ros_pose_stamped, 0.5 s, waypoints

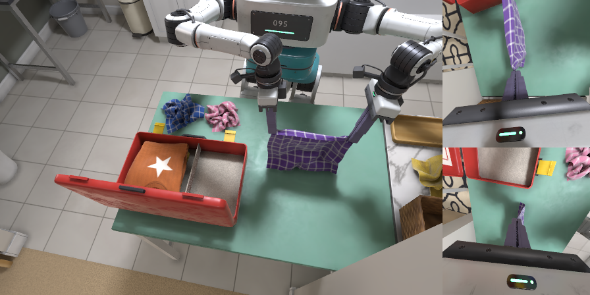R 495 53 216, 19 16 -97, -97 -11 -21, 2. L 470 289 215, 23 -15 -96, -97 -11 -22, 2. Base. Camera 979 109 932, -46 -23 -86, -29 95 -9
right_pose: {position: {x: 0.4949, y: 0.0531, z: 0.2157}, orientation: {x: -0.744, y: 0.656, z: -0.021, w: 0.125}}
right_gripper: {position: 0.0019}
left_pose: {position: {x: 0.4700, y: 0.2891, z: 0.2153}, orientation: {x: -0.733, y: 0.666, z: -0.138, w: 0.023}}
left_gripper: {position: 0.0020}
base: {forward: 0.0000, left: 0.0000, turn_left: 0.000}

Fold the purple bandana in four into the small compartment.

right_pose: {position: {x: 0.4616, y: 0.0495, z: 0.1849}, orientation: {x: -0.745, y: 0.659, z: -0.005, w: 0.101}}
right_gripper: {position: 0.0020}
left_pose: {position: {x: 0.4361, y: 0.2849, z: 0.1850}, orientation: {x: -0.737, y: 0.666, z: -0.115, w: 0.006}}
left_gripper: {position: 0.0000}
base: {forward: 0.0002, left: -0.0001, turn_left: 0.000}
